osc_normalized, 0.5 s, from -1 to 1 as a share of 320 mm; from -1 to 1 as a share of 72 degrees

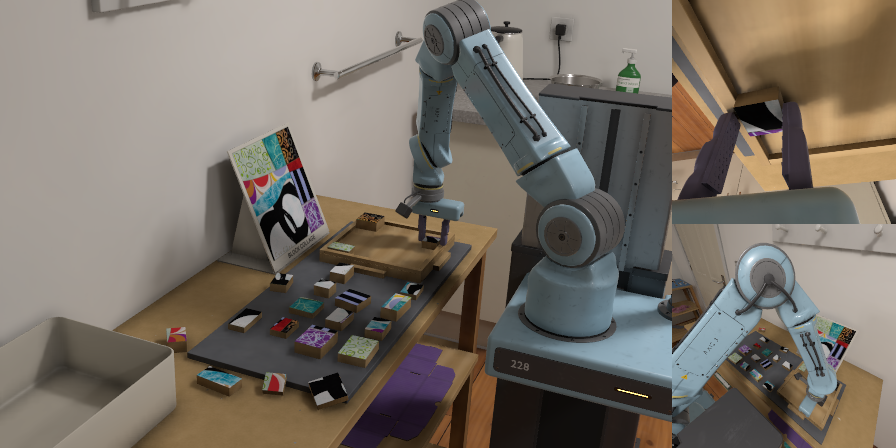R -199 -354 55, 0 0 -100, 0 -100 0, 38. Camera 1424 166 757, -85 -38 -37, -42 91 3

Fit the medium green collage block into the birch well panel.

[-0.001, -0.005, 0.023, 0.000, 0.000, 0.000, -0.07]
